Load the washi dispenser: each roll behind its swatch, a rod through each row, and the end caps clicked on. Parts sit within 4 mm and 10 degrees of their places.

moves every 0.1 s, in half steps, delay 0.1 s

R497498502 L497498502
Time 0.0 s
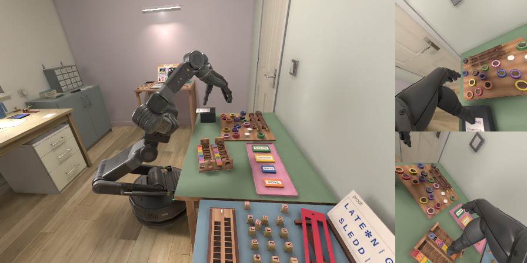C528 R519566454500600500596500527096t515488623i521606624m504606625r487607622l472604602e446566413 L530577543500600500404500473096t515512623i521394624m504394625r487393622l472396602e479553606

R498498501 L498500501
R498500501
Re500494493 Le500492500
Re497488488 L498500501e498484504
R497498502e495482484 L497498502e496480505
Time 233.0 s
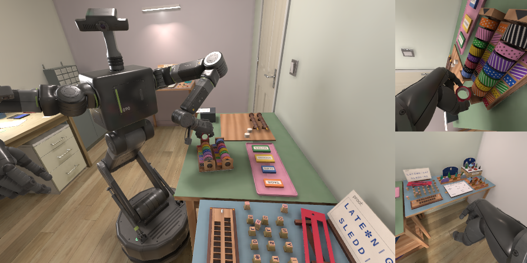C528 R411564322538588527557500418021t515521625i515572625m506543575r490540566l479539560e310524368 L503613454496579562400500493024t515480624i515428625m507455563r490458556l478459551e521527469

hold
L501508502
L503520501
L503528501
L502530499
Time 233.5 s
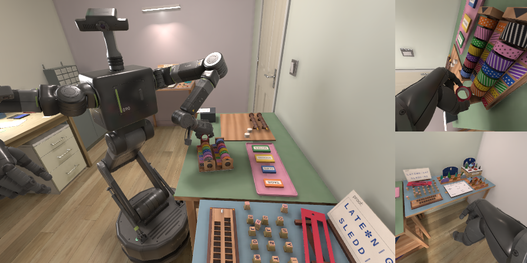C528 R411564322538588527557500418021t515521625i515572625m506543575r490540566l479539560e310524368 L503615454496579562400500493024t515480624i515428625m507455563r490458556l478459551e521528469

L500528500
L500524500
L501518502
L501510502
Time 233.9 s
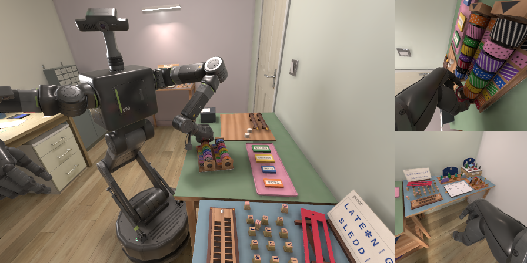C528 R411564322538588527557500418021t515521625i515572625m506543575r490540566l479539560e310524368 L504621453496578562400500493024t515480624i515428625m507455563r490458556l478459551e521533467

L500506504
L502502506501500502500
L502504503510500501500
L502506499520498502500
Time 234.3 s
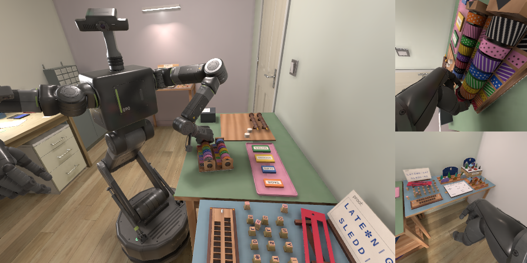C528 R411564322538588527557500418021t515521625i515572625m506543575r490540566l479539560e310524368 L504623454496578562400500493024t515480624i515428625m507455563r490458556l478459551e521534467

L500508496530500502500
L501508494530500502500
L501508497520500502500
L502506499
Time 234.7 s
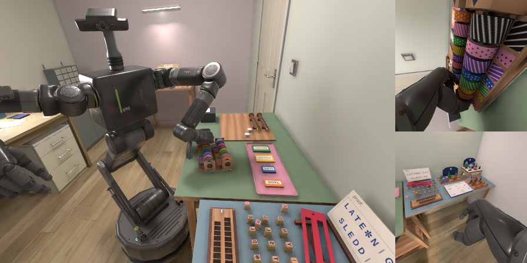C528 R411564322538588527557500418021t515521625i515572625m506543575r490540566l479539560e310524368 L504624453495566575400500493024t515481624i515428625m507455563r490458556l478459551e518538460

L501506502497500499500
L501506502
L501504502
L501502502
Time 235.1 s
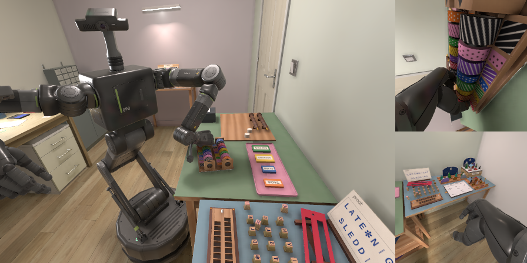C528 R411564322538588527557500418021t515521625i515572625m506543575r490540566l479539560e310524368 L504625453495565576400500493024t515481624i515428625m507455563r490458556l478459551e517540459

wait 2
Lt500491499i501508499
Lt501500500i501500500
Lt500501500i500499500
Lt500502500i500499500
Lt500502500i500498500
Lt500503500i500498500
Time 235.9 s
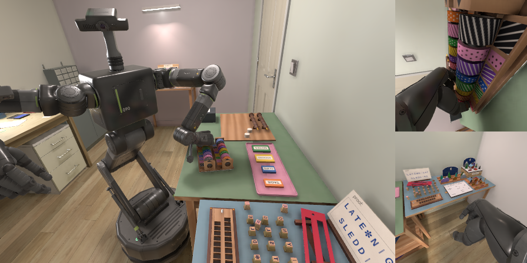C528 R411564322538588527557500418021t515521625i515572625m506543575r490540566l479539560e310524368 L504625453495565576400500493027t515482625i515426626m507455563r490458556l478459551e517540459

Lt500505500i500493500m500501504r500501504l500501502
Lt500504500i500495500m500501506l500502505
Lm500499507r500501507
Lm500500506
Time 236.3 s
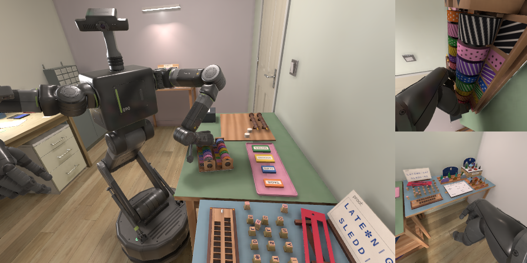C528 R411564322538588527557500418021t515521625i515572625m506543575r490540566l479539560e310524368 L504626453495565576400500493034t514487625i515420626m507456567r490459560l478460555e517540459

Lt501500500m500500505r500500504l501500502
Lm500501504l501500502
L501490502r500500502
L501478502l500500502
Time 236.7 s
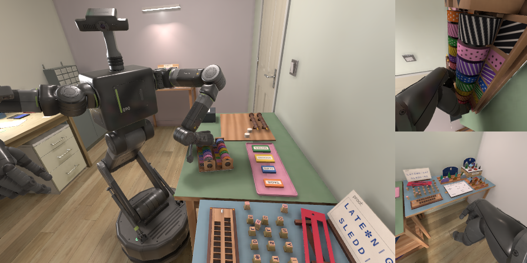C528 R411564322538588527557500418021t515521625i515572625m506543575r490540566l479539560e310524368 L504625453495565576400500493034t515487625i515420626m507456573r490459564l478461557e517540459

L501454502
L500430500e499440510
L500412500e491412508
L501406502e487410513
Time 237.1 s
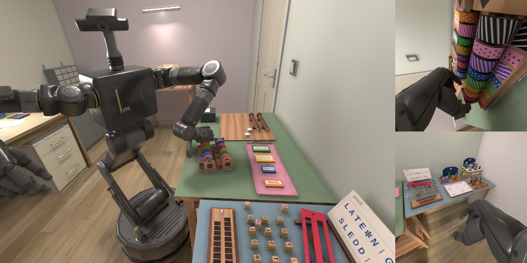C528 R411564322538588527557500418021t515521625i515572625m506543575r490540566l479539560e310524368 L504617453495565576400500493034t515487625i515420626m507457574r490460566l478461559e518533461

L501416502e486422516
L501440502e480434506
L501466502e479452497
L501482502
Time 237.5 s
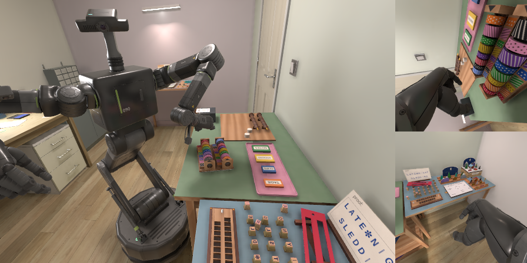C528 R411564322538588527557500418021t515521625i515572625m506543575r490540566l479539560e310525368 L504600453495565575400500493034t515487625i515420626m507457574r490460566l478461559e514515463

hold
L501500502
hold
hold
hold
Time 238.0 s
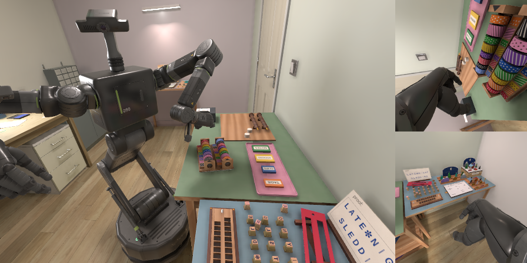C528 R411564322538588527557500418021t515521625i515572625m506543575r490540566l479539560e310525368 L504599453495565576400500493034t515487625i515420626m507457574r490460566l478461559e513514463

B499503504
B494511517
B488523534
B482534551
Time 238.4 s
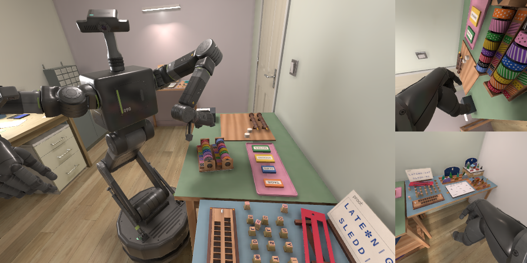C528 R416564324538588529560501420021t515521625i515572625m506543575r490540566l479539560e313525368 L504599458493565576401500490034t515487625i515420626m507457574r490460566l478461559e514514466

B478542562
B475546568
B476545566
B478541562
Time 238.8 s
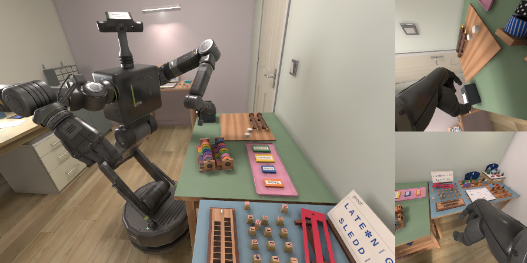C528 R445563350532588534573500432021t515521625i515572625m506543575r490540566l479539560e333525372 L508599497479565573404500472034t515487625i515420626m507457574r490460566l478461559e515514503

B482532549
B488521533
B495510516
hold
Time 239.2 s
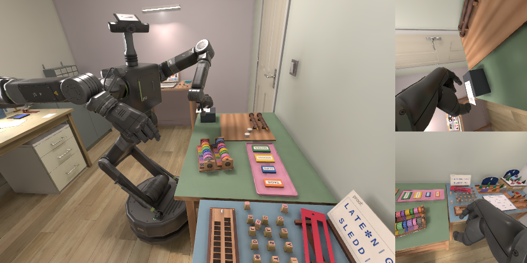C528 R461563370527588538582500442021t515521625i515572625m506543575r490540566l479539560e351525378 L504599525470566569409500460034t515487625i515420626m507457574r490460566l478461559e510514536

hold
hold
hold
hold
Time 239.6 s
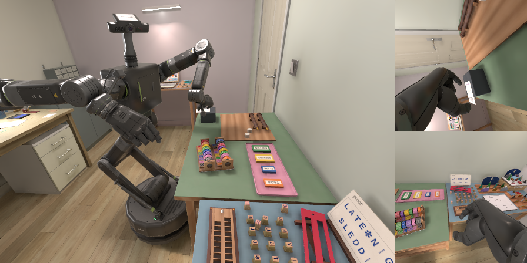C528 R461564368527588539581500442021t515521625i515572625m506543575r490540566l479539560e351525378 L504599522470565570408500460034t515487625i515420626m507457574r490460566l478461559e510514535

hold
hold
hold
hold
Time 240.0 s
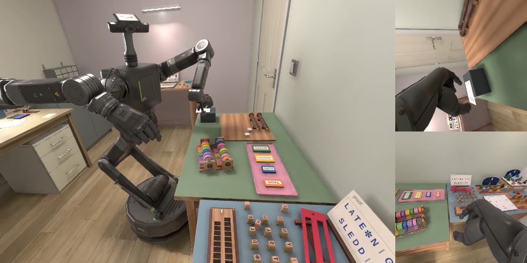C528 R461564369527588538581500442021t515521625i515572625m506543575r490540566l479539560e351525378 L504599523470565570408500460034t515487625i515420626m507457574r490460566l478461559e510514536

hold
L517502504494502499500t500495500i500505500
L538504504487504499500
L567506505479508497500t500495500i500505500
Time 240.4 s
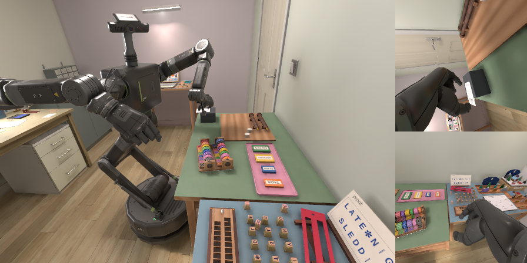C528 R461564368527588538581500442021t515521625i515572625m506543575r490540566l479539560e351525378 L506600523471567568408500461031t515485625i515422626m507457574r490460566l478461559e510514536

L590510507471512495500t500496500i500505500
L606512507465514494500t500496500
L610514506462516493500t500499500i500501500e505522598
L613514507462516493500t500495499i501506499l501500500e508552613
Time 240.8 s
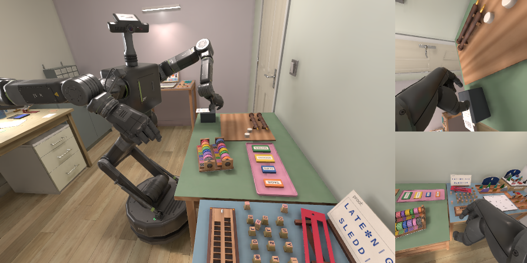C528 R461564369527588538581500442021t515521625i515572625m506543575r490540566l479539560e351525378 L525602523478580555405495469023t515480625i515428626m507457574r490460566l478461559e511513549

L611516508461516494500t500498500i500501500e503568614
L613516511460516492500e494556596
L611514511461516491500
L610514506461516491500
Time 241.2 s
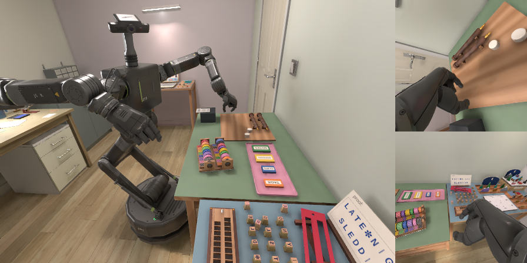C528 R461564369527588538581500442021t515521625i515572625m506543575r490540566l479539560e351525378 L548606524486593534402492481020t516478624i515429626m507457574r490460566l479461559e511524570

L610516506461516494500
L613516507460516492500
L612516510460514492500e494534528
L614518509460514492500e500538512
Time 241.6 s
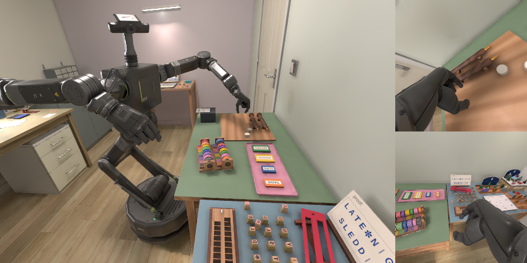C528 R461564369527588538581500442021t515521625i515572625m506543575r490540566l479539560e351525378 L570609524492599510400493494020t515478625i515429626m507457574r490460566l479461559e509531580

L613518507461516494500e507540496
L613524507462516493500
L608528506464514492500
L581542505472508494500
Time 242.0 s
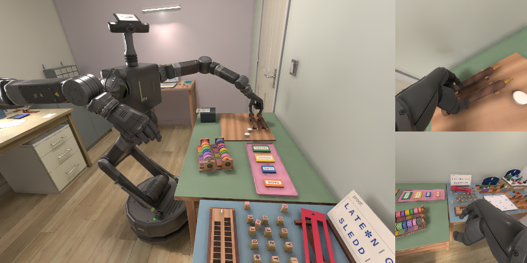C528 R461564369527588538581500442021t515521625i515572625m506543575r490540566l479539560e351525378 L596614525496598482400497507020t515478625i515429626m507457574r490460566l479461559e511543578

L552554503482504495500
L523554499491502496500
L509544499
L502524499
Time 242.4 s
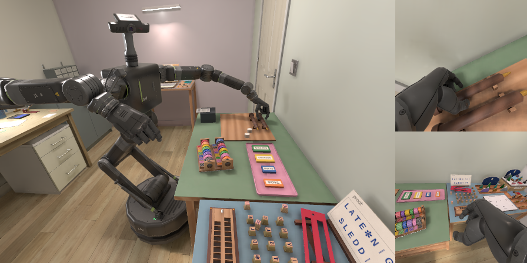C528 R462564369527588538581500442021t515521625i515572625m506543575r490540566l479539560e351525378 L603624525497597475400499509020t515478625i515429626m507457574r490460566l479461559e513552573

hold
L498500501
hold
hold
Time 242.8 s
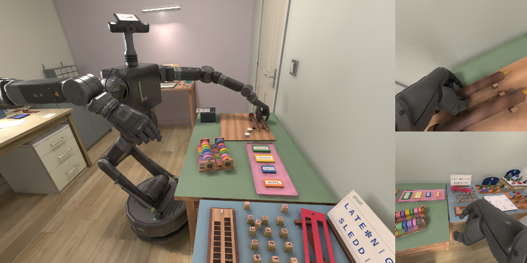C528 R461564369527588538581500442021t515521625i515572625m506543575r490540566l479539560e351525378 L603626525497597475400500509020t515478625i515429626m507457574r490460566l479461559e513555572

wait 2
Lt500497500i500504500
Lt500495500i500506500
Li500506500
Lt499495500i500506500
Lt499495500i500506500
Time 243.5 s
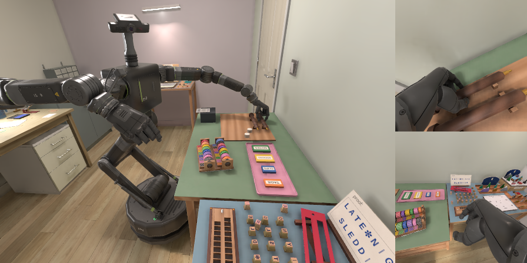C528 R461564369527588538581500442021t515521625i515572625m506543575r490540566l479539560e351525378 L603626525498597475400500509013t516474625i515434626m507457574r490460566l479461559e513555572

Lt499495500
Lt501496499i501505498
Lt501492498i501509497m500500498r500500498l500500499
Lt501488496i502513496m500500497r500500497l500500497
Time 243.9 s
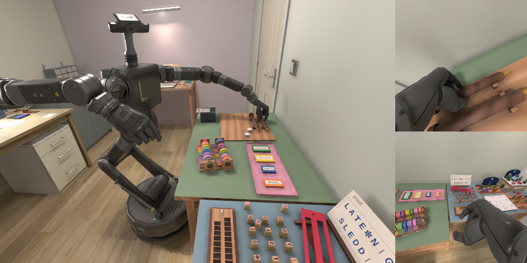C528 R461564369527588538581500442021t515521625i515572625m506543575r490540566l479539560e351525378 L603626525498597475400500509011t515472625i515436626m507457574r490460566l479461559e513555572

Li502511496m500500497
Lt501487496i502513496m500500497r500500497l501499497
Lm500500497r500500497
L500494500m500500497l501499498
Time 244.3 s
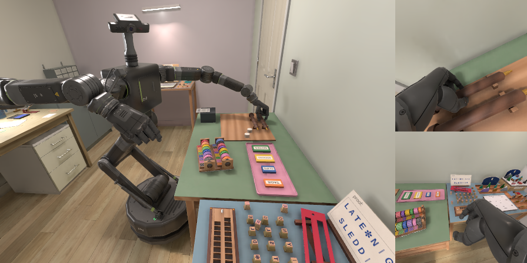C528 R461564369527588538581500442021t515521625i515572625m506543575r490540566l479539560e351525378 L603626525497597475400500509010t515472624i515437625m507456570r490460562l479460556e513555572

L500482500t501488497m500500497r500500497l500500498
L497464499499502498500
L487442499500510500500m500500497r500499497l500500498
L476430496500520500500e491462534
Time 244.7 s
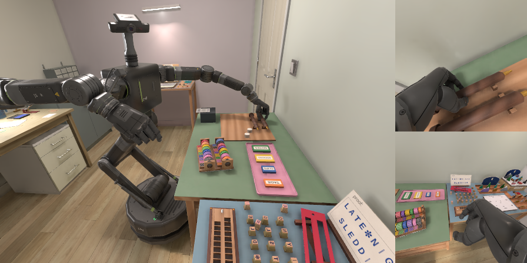C528 R462564369527588538581500442021t515521625i515572625m506543575r490540566l479539560e351525378 L603623524498597474400500509010t515472624i515437625m507456567r490460559l479460553e513553573

L466438491500532500500m500500497r500499498l500499498
L458462489500538500500
L455482488500540500500
L456492487500540500500m500499499r500499499
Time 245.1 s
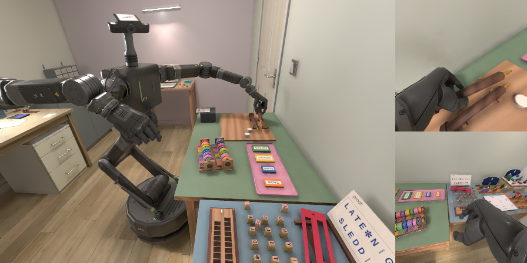C528 R461564369527588538581500442021t515521625i515572625m506543575r490540566l479539560e351525378 L595612522492597476405500532010t515472624i515437625m507456564r490459557l478459551e510548581

L458496486498540501500
L456498487498540501500
L456498487500540500500
L456498487500540500500
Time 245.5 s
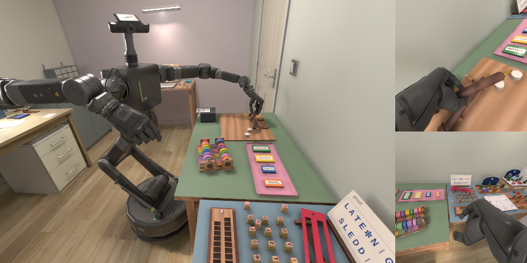C528 R461564369527588538581500442021t515521625i515572625m506543575r490540566l479539560e351525378 L587611520487597478416500554010t515472624i515437625m507455563r490458556l478459551e509551584

L456498487500540500500e498504501
L456500487500540500500
L456498487500540500500
L455500486500540500500
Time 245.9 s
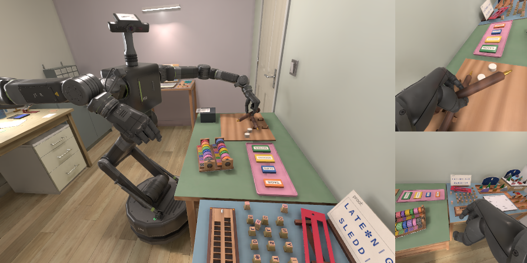C528 R461563369527588538581500442021t515521625i515572625m506543575r490540566l479539560e351525378 L577611517481597484437500577010t515472624i515437625m507455563r490458556l478459551e508553585

L455498486500540500500
L455498486500538500500
L455498486500538500500
L456500487500540500500
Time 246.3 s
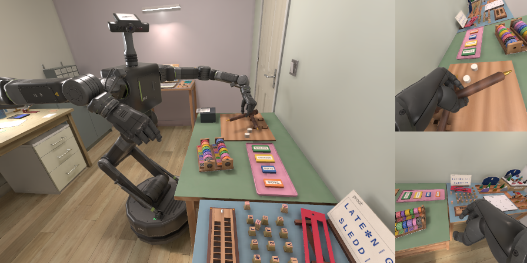C528 R461564369527588538581500442021t515521625i515572625m506543575r490540566l479539560e351525378 L568611514478597490460500592010t515472624i515437625m507455563r490458556l478459551e508554584

L455500486500540500500
L456498487500540500500e507498489
L454498487500540500500e507496489
L456498487500540500500
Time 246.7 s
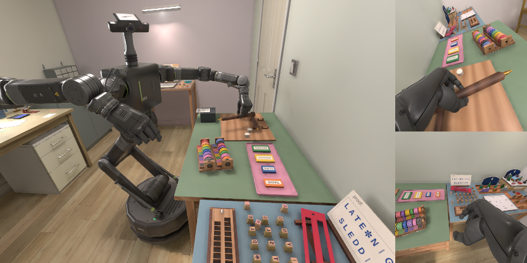C528 R461564369527588538581500442021t515521625i515572625m506543575r490540566l479539560e351525378 L560612512476597496484500599010t515472624i515437625m507455563r490458556l478459551e509555582

L455498486500540500500
L455498486501540502500
L454498487501540502500
L455500488500538500500
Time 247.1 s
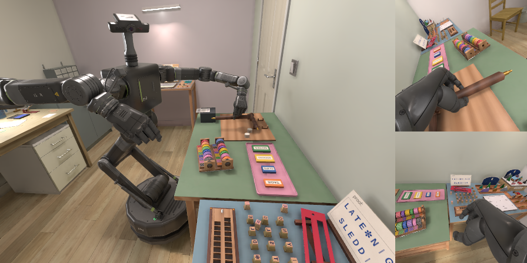C528 R461563369527588538581500442021t515521625i515572625m506543575r490540566l479539560e351525378 L551611509476597503513500599010t515472624i515437625m507455563r490458556l478459551e510555579

L454500487500538500500
L454498487500540500500e507496481
L454498487500540500500e507494481
L455498486498540501500
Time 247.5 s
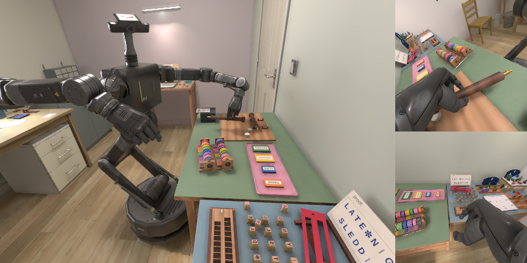C528 R461564369527588538581500442021t515521625i515572625m506543575r490540566l479539560e351525378 L541612506479597511543500590010t515472624i515437625m507455563r490458556l478459551e512555575

L454500487498538501500
L454498487500540500500
L455498488500540500500
L456498487500540500500
